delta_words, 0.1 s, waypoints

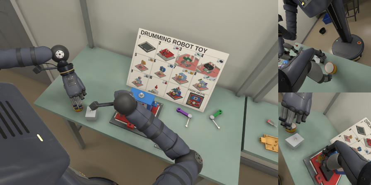R -48 700 431, 1 100 0, -13 0 99, 3, tips 15 36 124, 24 57 125, 6 50 124, -10 43 56, -22 42 51. L -257 726 482, 0 100 1, -50 -1 86, 59, tips 15 -10 124, 24 -84 126, 7 -84 125, -10 -40 66, -21 -39 60. Base. Camera 1591, 4 80 60, 100 -5 0

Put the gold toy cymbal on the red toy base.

R right 1 down 4 away 2 close 3t501507498i498491497m500499499r500500500l501499501 L right 0 close 1t500500500i500500499m500500500r500500500l500500500 B500500499
